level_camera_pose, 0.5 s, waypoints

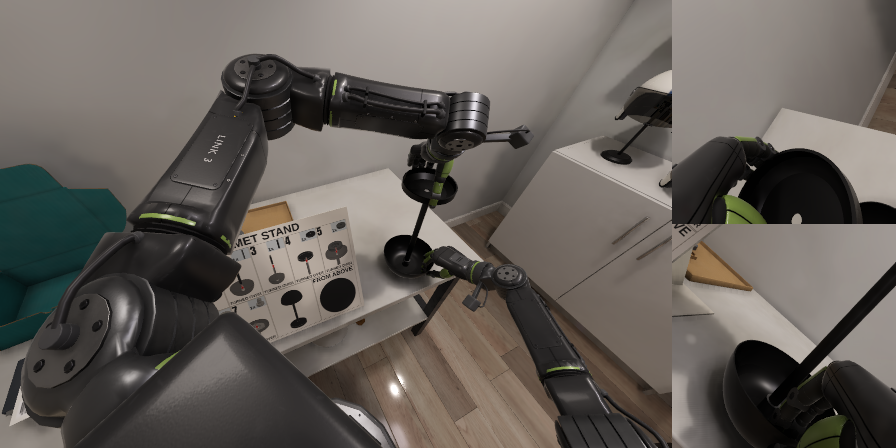R 274 624 397, -23 93 29, -57 -37 74, 0, tips 14 38 124, 23 51 124, 6 52 126, -10 43 56, -22 41 51. L 217 349 455, 2 100 1, -13 1 -99, 96, tips 15 21 118, 21 -113 120, 4 -112 122, -12 -108 121, -28 -104 102. Base. Head 37 46. Camera 673, 0 73 69, 100 0 0
R568656349477593529443463574000t500500500i500500500m500500500r500500500l500500500 L554587364502600501487501401096t500500500i500500500m500500500r500500500l500500500 B500500500 E500500

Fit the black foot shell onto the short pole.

R568656349478593529443464574000t501510497i499493497m500495497 L557588364502600501487501401096t498494502i500508503m501504501r501503501
